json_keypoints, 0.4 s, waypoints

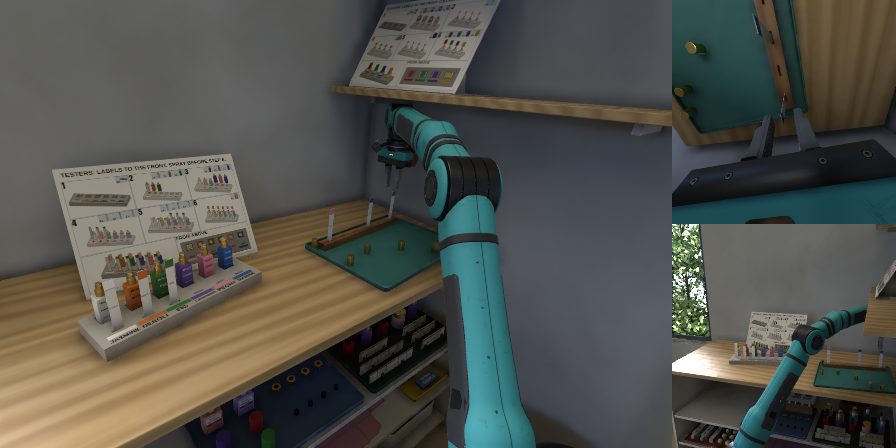R 934 -267 157, 0 0 -100, 91 41 0, 28. Camera -93 339 488, 86 -34 -38, -35 -94 5
{"arm": {"points": [934.0, -267.3, 277.1, 911.7, -276.5, 157.1, 955.5, -256.9, 157.1]}}

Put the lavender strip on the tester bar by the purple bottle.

{"arm": {"points": [938.5, -277.6, 276.8, 916.5, -287.5, 156.9, 960.3, -268.0, 156.8]}}
